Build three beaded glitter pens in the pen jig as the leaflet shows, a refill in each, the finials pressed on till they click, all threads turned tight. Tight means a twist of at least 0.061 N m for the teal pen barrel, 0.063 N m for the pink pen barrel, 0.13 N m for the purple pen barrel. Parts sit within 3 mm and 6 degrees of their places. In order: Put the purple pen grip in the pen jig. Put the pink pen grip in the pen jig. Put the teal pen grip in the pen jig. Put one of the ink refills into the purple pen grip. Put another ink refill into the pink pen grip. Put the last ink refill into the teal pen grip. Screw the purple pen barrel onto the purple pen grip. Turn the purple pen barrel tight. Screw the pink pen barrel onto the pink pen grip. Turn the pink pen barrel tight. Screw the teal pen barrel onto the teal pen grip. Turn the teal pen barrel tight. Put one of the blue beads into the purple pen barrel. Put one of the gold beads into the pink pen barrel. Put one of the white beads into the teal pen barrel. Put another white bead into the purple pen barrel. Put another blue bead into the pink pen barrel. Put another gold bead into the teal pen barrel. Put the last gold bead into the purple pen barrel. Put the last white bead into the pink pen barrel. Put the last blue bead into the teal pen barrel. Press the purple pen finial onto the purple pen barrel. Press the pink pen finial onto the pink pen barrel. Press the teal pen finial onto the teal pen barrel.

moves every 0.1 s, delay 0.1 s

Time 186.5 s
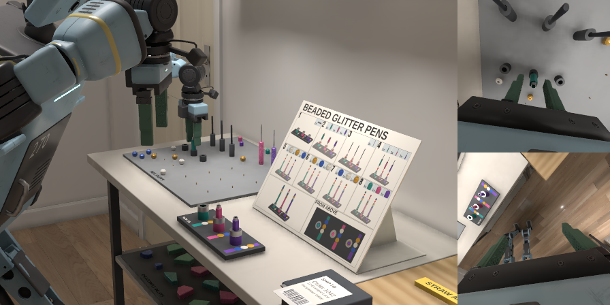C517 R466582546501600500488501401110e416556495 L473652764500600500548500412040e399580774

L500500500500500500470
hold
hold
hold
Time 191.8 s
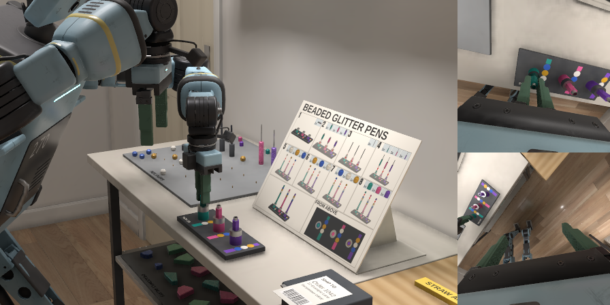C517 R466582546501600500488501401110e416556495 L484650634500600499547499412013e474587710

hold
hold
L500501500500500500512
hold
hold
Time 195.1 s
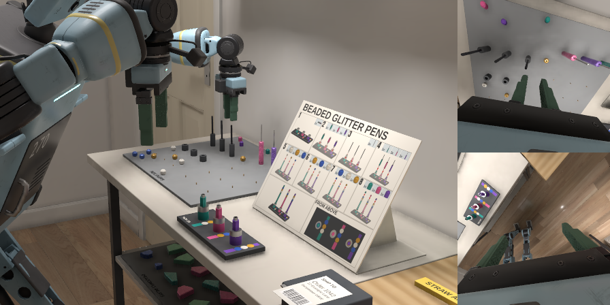C517 R466582546501600500488501401110e415556495 L502631760500600499547500412025e426578767

L502506511e500499500
L500503504e500501500
hold
hold
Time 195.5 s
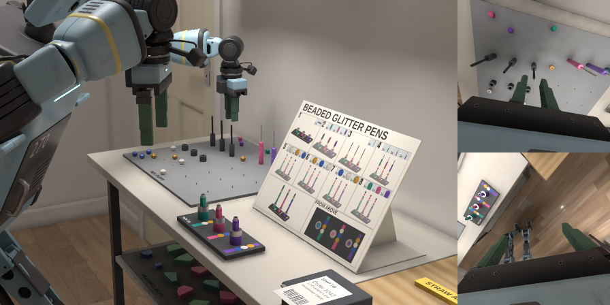C517 R466582546501600501488501401110e416556495 L502633763500600500547500412025e426578767

L500508499
L500516498
L500521499
L500521500
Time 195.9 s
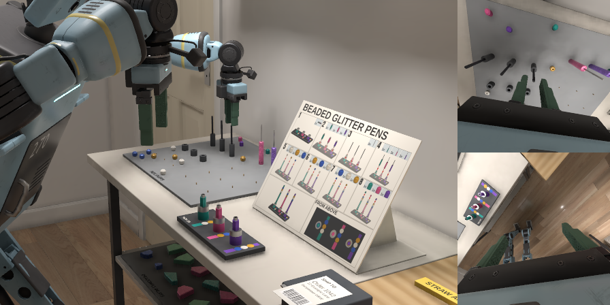C517 R466582546501600500488501401110e416556495 L502638762500600500547500412025e426579767

L500518500
L500513500
L500507500
L500503500
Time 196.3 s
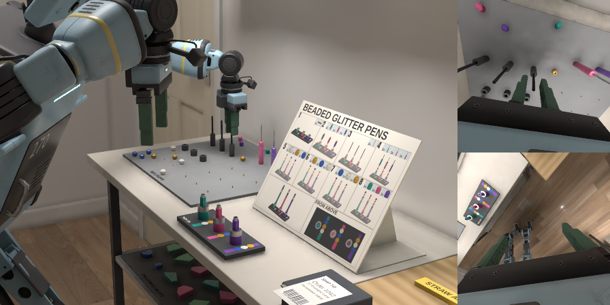C517 R466582546501600500488501401110e416556495 L502644762500600500547500412025e426581767

hold
L500500500500499500474
hold
hold
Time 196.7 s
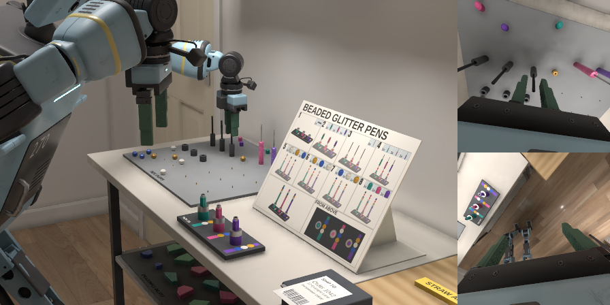C517 R466582546501600500488501401110e416556495 L502645762500600500547500412011e426581767

hold
hold
hold
L500498500
L500488500
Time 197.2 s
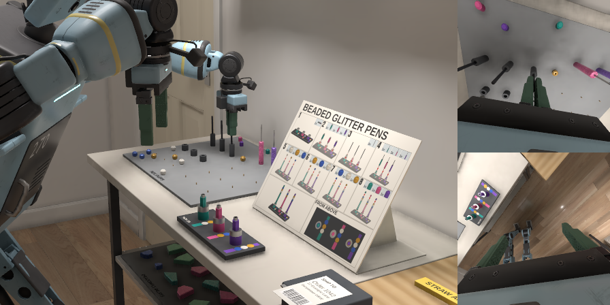C517 R466582546501600500488501401110e416556495 L502644762500600500547500412004e426581767

L499476499
L498463493
L497457484
L495469467
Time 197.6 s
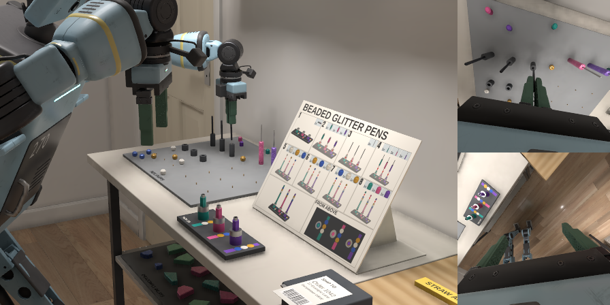C517 R466582546501600500488501401110e416556495 L502630759500600500548500412004e425578768

L493486452
L492495445
L491498443e510495496
L491498444
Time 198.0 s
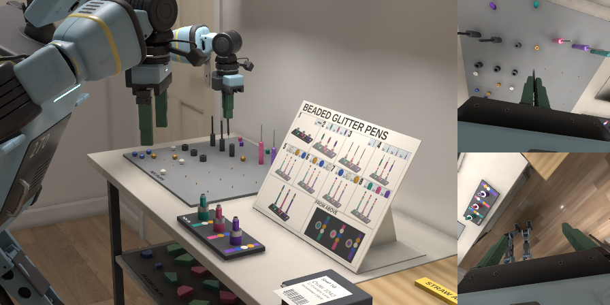C517 R466582546501600500488501401110e416556495 L498626737500600500547500412004e428577767

L491498443
L490499443
L491499444
L491498444
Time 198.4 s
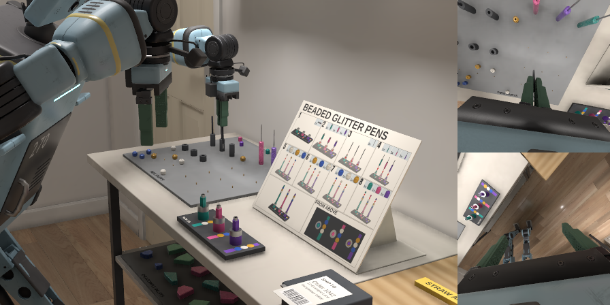C517 R466582546501600500488501401110e416556495 L495625713500600500547500412004e436576762

L491498444e528496481
L491498444e529494478
L491498444e530494475
L493498443e533496469
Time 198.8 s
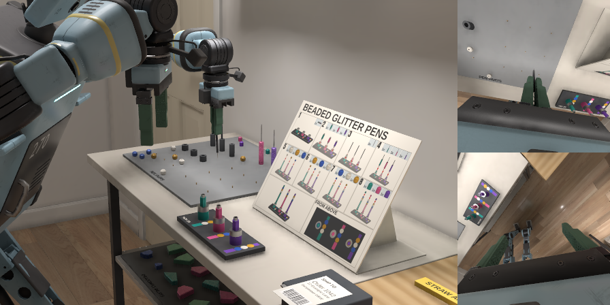C517 R466582546501600500488501401110e415556495 L491624689500600500547500412004e448574753

L495499443e533497466
L497498443e533495460
L499497443e531495457
L502498443e529496454
